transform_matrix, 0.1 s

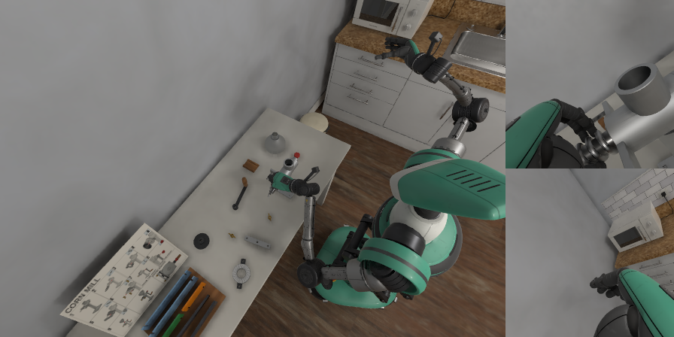R 405 -443 624, 96 6 -27, 6 -100 -2, 96, tips 15 -12 123, 21 106 124, 4 106 125, -13 107 122, -28 104 102. L 544 84 203, 32 -1 -95, -95 -2 -32, 31, tips 16 -25 124, 24 -71 125, 8 -71 125, -10 -43 56, -22 -42 51. Base. Camera 241 527 1257, 37 -36 -86, -80 -59 -9
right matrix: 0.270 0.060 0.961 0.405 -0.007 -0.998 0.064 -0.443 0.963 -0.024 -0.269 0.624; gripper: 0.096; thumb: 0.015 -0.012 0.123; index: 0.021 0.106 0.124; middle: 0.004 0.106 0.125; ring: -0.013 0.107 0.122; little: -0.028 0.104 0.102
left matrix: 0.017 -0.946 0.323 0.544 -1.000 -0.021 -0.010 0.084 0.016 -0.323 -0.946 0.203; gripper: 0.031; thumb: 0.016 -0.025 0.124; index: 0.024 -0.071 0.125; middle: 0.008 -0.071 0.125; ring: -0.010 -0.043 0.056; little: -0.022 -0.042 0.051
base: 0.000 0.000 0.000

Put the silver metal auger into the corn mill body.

right matrix: 0.270 0.060 0.961 0.405 -0.007 -0.998 0.064 -0.443 0.963 -0.024 -0.269 0.625
left matrix: 0.016 -0.946 0.324 0.543 -1.000 -0.021 -0.011 0.077 0.017 -0.324 -0.946 0.206; gripper: 0.017; thumb: 0.021 -0.067 0.104; index: 0.021 -0.047 0.118; middle: 0.006 -0.050 0.117; ring: -0.010 -0.043 0.055
